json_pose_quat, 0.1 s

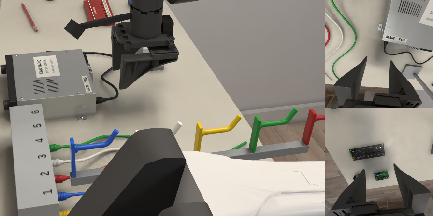R 398 -297 917, -4 1 -100, 0 100 1, 75. L 349 359 888, -1 7 -100, 0 100 7, 60. Camera 161 -499 1415, 25 79 -56, 96 -27 6
{"right": {"position": [0.398, -0.297, 0.917], "rotation": [0.022, 0.000, -1.000, -0.004], "gripper": 0.075}, "left": {"position": [0.349, 0.359, 0.888], "rotation": [0.004, 0.002, -0.999, -0.033], "gripper": 0.060}}

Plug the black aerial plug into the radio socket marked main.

{"left": {"position": [0.354, 0.356, 0.899], "rotation": [0.006, 0.002, -1.000, -0.003]}}
